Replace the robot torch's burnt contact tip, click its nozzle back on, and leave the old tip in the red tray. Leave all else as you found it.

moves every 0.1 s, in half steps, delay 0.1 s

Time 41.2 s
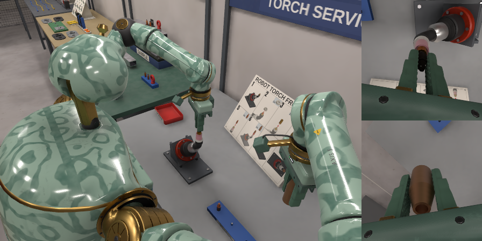C536 R556619342500600500495500600028e540578273 L511640434500600500452500588012e451563467

L500500498502390500500e502500499
L500498498500392500500e502502500
L500498498502394500500
L500500500502404500500
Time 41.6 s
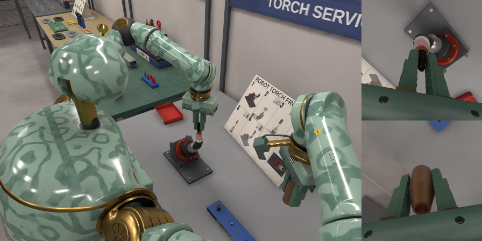C536 R556619342500600500495500600028e540578273 L512640434500600500403500522012e451562465

L500500500502442500500
L500500500502482500500
hold
hold
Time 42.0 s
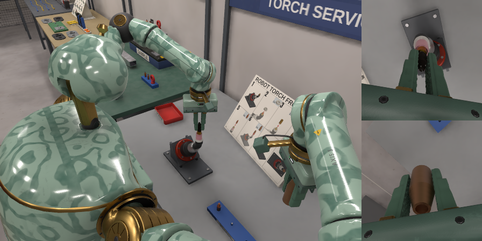C536 R556619342500600500495500600028e540578273 L512640434500600500400500496012e451559463

L500500500502502500515
L500500500500500500513
hold
L498498500
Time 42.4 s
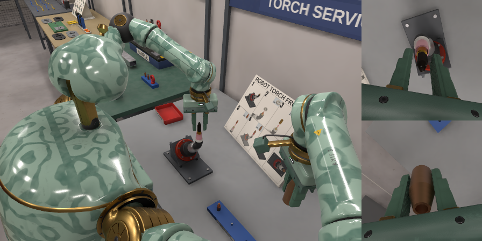C536 R556619342500600500495500600028e540578273 L512640434500600499400500496025e451559463

L498498500502512500500
L498498500500552500500
L498500500500592500500
L500500500500606500500
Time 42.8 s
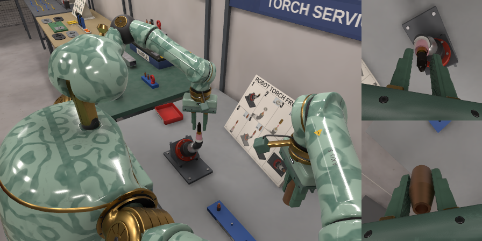C536 R556619342500600500495500600028e540578273 L512640434500600500403500523025e451561464

L500500500500608500500
L498500500498608500500
L498500500498608501500
L498500500500608502500
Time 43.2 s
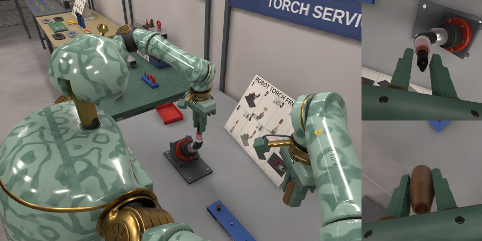C536 R556619342500600500495500600028e540578273 L511640434500600500453500588025e452571471

L500500500500606500500
L500500500500608500500
L499500498498608500500
L498500500498608500500
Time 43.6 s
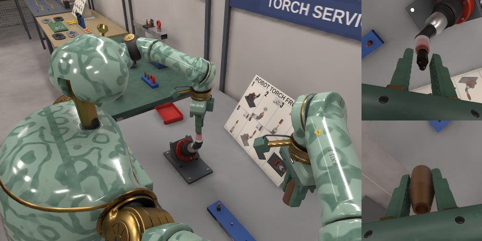C536 R556619342500600500495500600028e540578273 L512640434500600500534500594025e453580476

L500498500500606500500
L500498500500608500500
L499500498500610500500
L498500500500608500500
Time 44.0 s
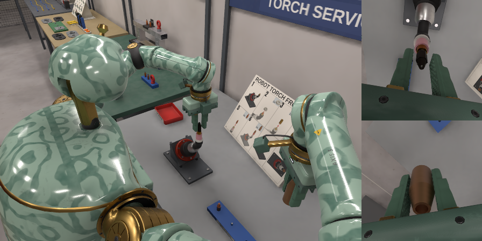C536 R556619342500600500495500600028e540578273 L512640434499600500592501539025e455589478

L498500500500608500500
L500500500498608500500e510550502
L500500500498608500500
L500500500500608498500
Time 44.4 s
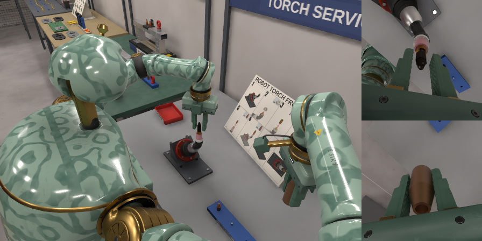C536 R556619342500600500495500600028e540578273 L512640434499600500585500448025e457601478

L499500498500606498500
L499500498500608500500e505520497
L498500500500608500500e502504499
L498500500500608500500e500504500
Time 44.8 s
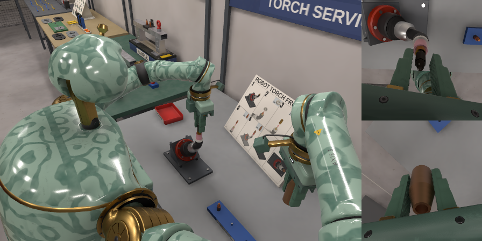C536 R556619342500600500495500600028e540578273 L512640434500600500529500404025e459606478

L498500501500608500500e500506500
L500500500500608500500e500502500
L498500500500608500500e500500500
L498498500498608500500e500502500
